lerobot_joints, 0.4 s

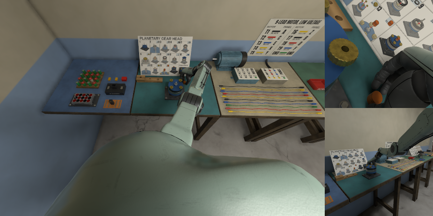R joints 44 52 35 32 -67 -61, 693 -433 903, 0 0 -100, 99 17 0, 28, tips 20 33 149, 31 80 150, 8 80 150, -13 48 80. Torso joints 688. Base. Camera 94 -23 1652, 48 -17 -86, -33 -94 0
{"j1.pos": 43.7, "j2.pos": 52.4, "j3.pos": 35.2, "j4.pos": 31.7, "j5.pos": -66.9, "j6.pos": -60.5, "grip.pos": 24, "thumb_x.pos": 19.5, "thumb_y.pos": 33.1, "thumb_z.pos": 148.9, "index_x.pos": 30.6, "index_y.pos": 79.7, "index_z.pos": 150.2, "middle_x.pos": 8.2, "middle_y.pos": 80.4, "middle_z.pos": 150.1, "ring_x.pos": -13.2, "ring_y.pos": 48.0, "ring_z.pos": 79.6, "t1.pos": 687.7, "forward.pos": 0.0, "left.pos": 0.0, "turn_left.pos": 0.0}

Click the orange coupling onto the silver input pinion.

{"j1.pos": 43.7, "j2.pos": 52.3, "j3.pos": 34.7, "j4.pos": 31.5, "j5.pos": -66.2, "j6.pos": -60.9, "grip.pos": 12, "thumb_x.pos": 19.6, "thumb_y.pos": 40.4, "thumb_z.pos": 148.9, "index_x.pos": 30.6, "index_y.pos": 70.4, "index_z.pos": 150.2, "middle_x.pos": 8.2, "middle_y.pos": 72.0, "middle_z.pos": 150.1, "ring_x.pos": -13.3, "ring_y.pos": 48.0, "ring_z.pos": 79.7, "t1.pos": 687.7, "forward.pos": 0.1, "left.pos": 0.0, "turn_left.pos": 0.0}
